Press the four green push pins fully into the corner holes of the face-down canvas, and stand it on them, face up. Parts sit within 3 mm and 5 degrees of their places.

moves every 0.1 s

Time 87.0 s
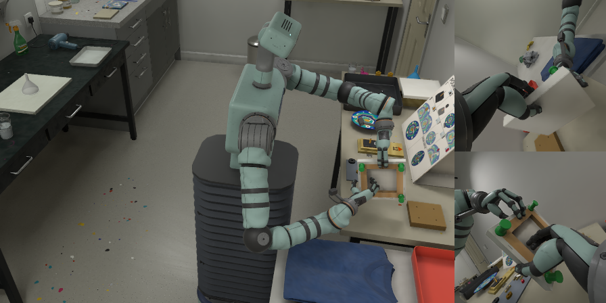C535 R622752563522500598594474479042t512511604i517566605m503566605e524755500 L635733564514596478523519596013t513475605i521450605m503448605e624717664

R496494487
R494490475 L499498501501501498500
R492487464 L498498501502503496500
R490485457 L498498500505506494500
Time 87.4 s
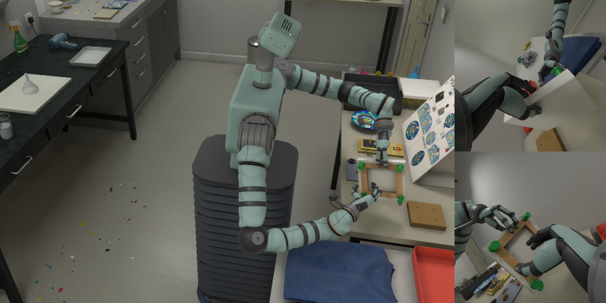C535 R620748550522500598594474479042t512512604i517566605m503566605e520750494 L635733564518596480527515595013t512476605i524453605m504448605e624716663

R489485453 L498498500507508491500t507471488i493516492
R489484452 L497498500509509489500
R490484454 L497498500509510488500
R491486462 L498498501509511488500i501517493m501506497
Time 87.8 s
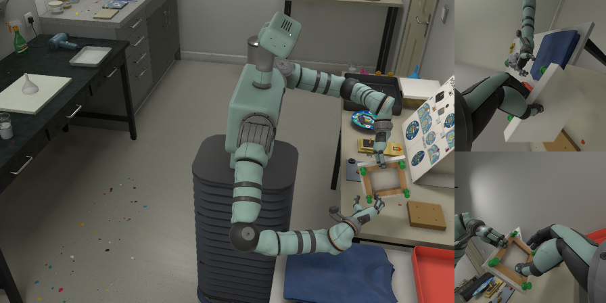C535 R616742531522500598594474479042t512512604i517566605m503566605e513739487 L635733564530595488540500592012t516476605i514450605m503451604e626710659

R493489472 L498498501510511488500
R496493484 L497498501510511487500t499472488m501503498
R498496493 L497498501509511487500
L497499501509510488500t497474488i503519492
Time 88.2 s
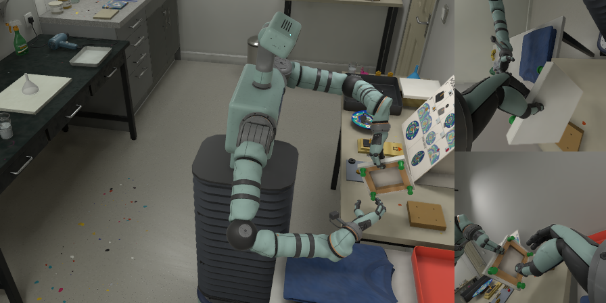C535 R614740522522500598594474479042t512512604i517566605m503566605e511735484 L635733564548588495554475581012t518474605i514449605m504451604e626704655

L497501501510510488500
L496502501510511488500t497474488i502520491
L495504501509511488500
L494507502509510487500
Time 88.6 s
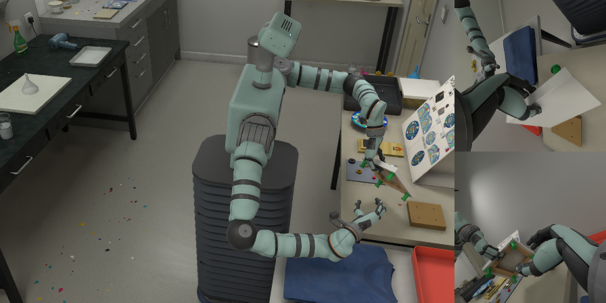C535 R614740522522500598594474479042t512512604i517566605m503566605e511735484 L634735564561579498559456568013t512475604i524452605m504447605e626701650

L493509502510510487500t503473489i493516493m500509497
L492512502510510488500
L491515502510511488500t508471489
L491518503509511487500e497508491
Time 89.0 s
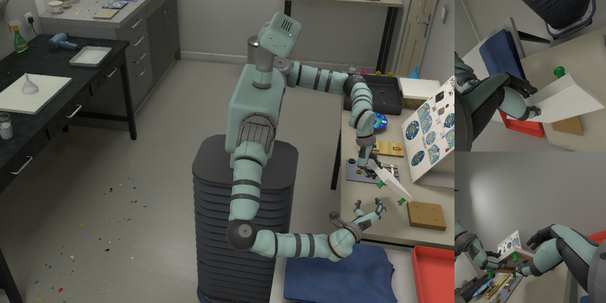C535 R614740522522500598594474479042t512512604i517566605m503566605e511735484 L632741564577564497557433548013t510477605i524455604m505448605e625700646

L490520503509511488500e497510491
L489522503510510488500t509470488i492514493e496509489
L489523503510510487500
L488523503509511487500
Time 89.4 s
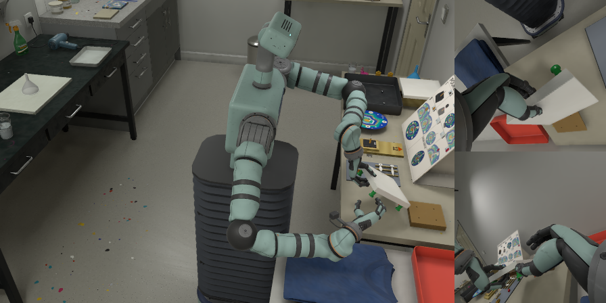C535 R614740522522500598594474479042t512512604i517566605m503566605e511735484 L628752565587549492549417528013t512477605i522454604m505449605e623704642

L489522504509511488500
L490520504510510488500m499506498
L491518503510510488500
L493515503509510488500t507469487i495517491
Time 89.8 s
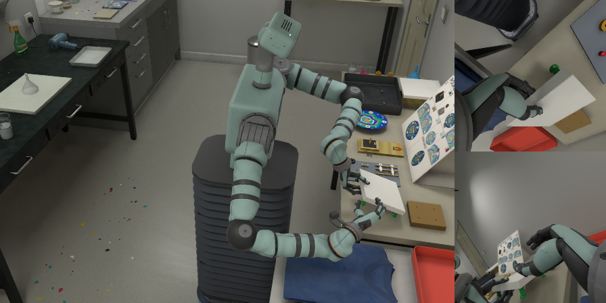C535 R614740522522500598594474479042t512512604i517566605m503566605e511735484 L624761566593534483535407508013t513477605i522453605m504450605e621708637

L493513503509510488500
L494510502508509490500i496517492
L496508502506506493500i500516493m500503498
L497505502503503496500
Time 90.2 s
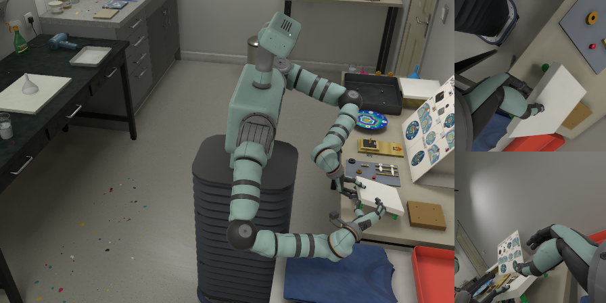C535 R614740522522500598594474479042t512512604i517566605m503566605e511735484 L623765566594524476523403495013t518476605i519450605m504451604e619710633

L497502502501501498500t501471487i498519491
L498500502t500473488i502519492m500504498
hold
Lt499474489i498522490
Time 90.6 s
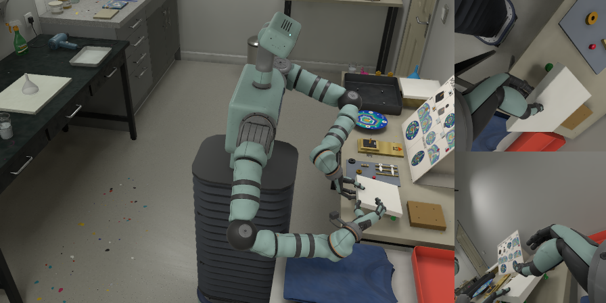C535 R614740522522500598594474479042t512512604i517566605m503566605e511735484 L622766566594523475522403494013t517474604i522449606m504449605e619710633

hold
hold
L499500501500500501500
L499502501500500503500
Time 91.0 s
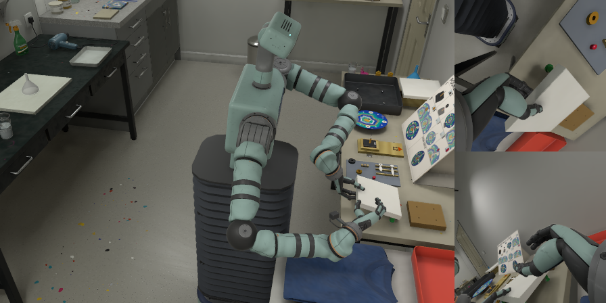C535 R614740522522500598594474479042t512512604i517566605m503566605e511735484 L622767566594524475524403494013t515475605i519450605m504449604e619710633

L500506501501500505500
L500510501502501508500
L500512501503500510500
L500512501503500510500
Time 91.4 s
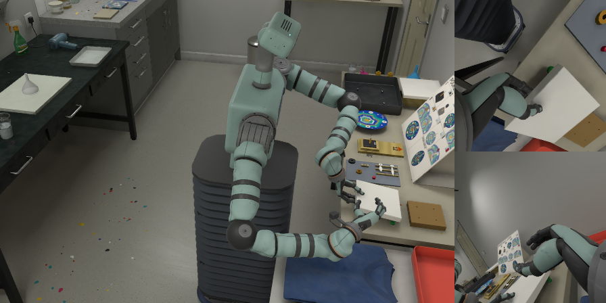C535 R614740522522500598594474479042t512512604i517566605m503566605e511735484 L622771566590535476534406491013t514474604i519449606m504448605e619713634

L499511501502500509500
L499508502501500508500t502480493i498517493m501507497
L500504501501500505500t501494499i499507498m500503499
L501501501t500502500i500501499m500501499
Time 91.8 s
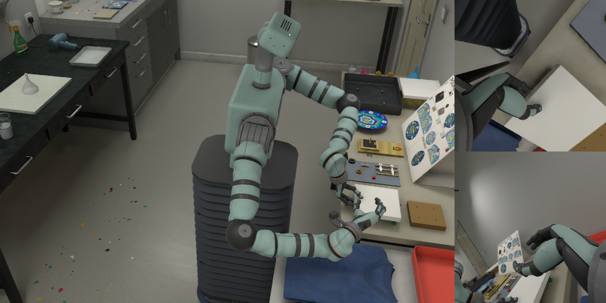C535 R613740523522500598594474479042t512512604i517566605m503566605e511735484 L622775566587544477543410489015t514474604i518446607m504445607e619715636

Lt500503501i501501500m500500499
L500498501t500503500i500501499
Lt500503500i500500499m500499499
R498498501 L498497502t500506500i500495499m500496499
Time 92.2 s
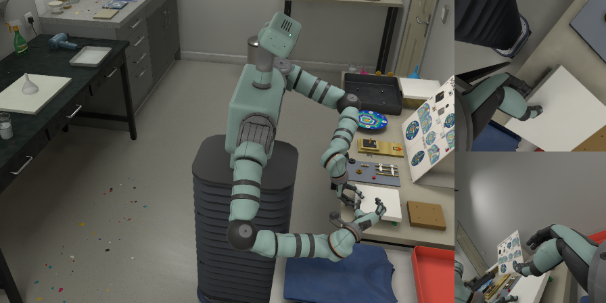C535 R614740522522500598594474479042t512512604i517566605m503566605e511735484 L622775566586545477543411488020t514477604i519444606m504444606e619715636

L493498503t499506500i499494499m499494499
L487498504t499504500
L477498507t499501501i499499500m500499500
L469498509t499503500i500497500m500498500
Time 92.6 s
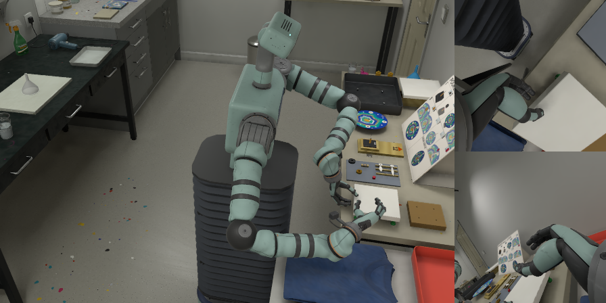C535 R613740522522500598594474479042t512512604i517566605m503566605e511735484 L615775568586545477544411488030t513482605i518439605m503439605e619714635

L468495509t500507500i500493500m500493500
L471491508t500507500e497498492
L477481506
L483471505
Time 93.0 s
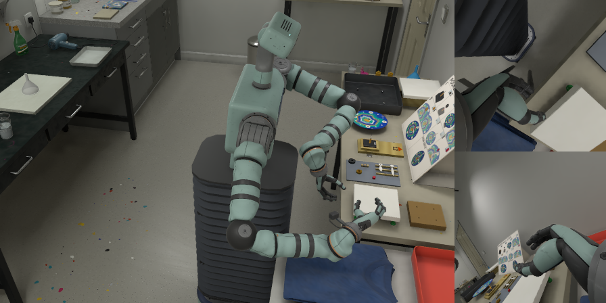C535 R613740522522500598594474479042t512512604i517566605m503566605e511735484 L603769571586545477544411488043t513488605i518433605m503432605e618712632

L485465505
L487464504
L490472503
L493482503
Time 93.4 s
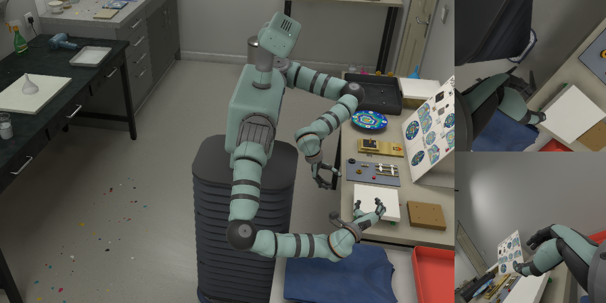C535 R613740522522500598594474479042t512512604i517566605m503566605e511735484 L598756573586545477544411488044t513489605i518432605m503432605e618700628

L497491502
hold
hold
hold
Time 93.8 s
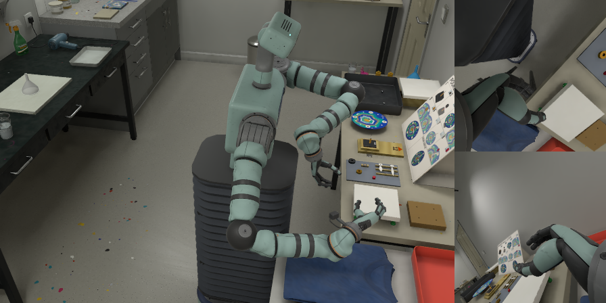C535 R613740522522500598594474479042t512512604i517566605m503566605e511735484 L598755573586545477544411488044t513489605i518432605m503432605e618698628

hold
hold
hold
hold
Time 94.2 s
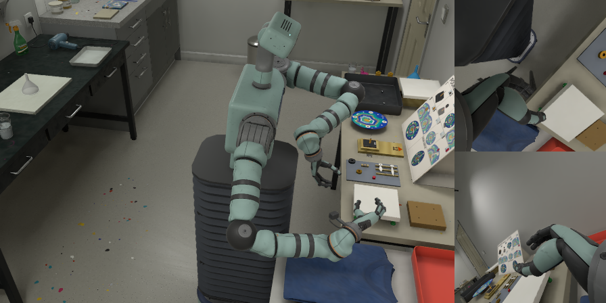C535 R613740522522500598594474479042t512512604i517566605m503566605e511735484 L598755573586545477544411488044t513489605i518432605m503432605e618698628

done
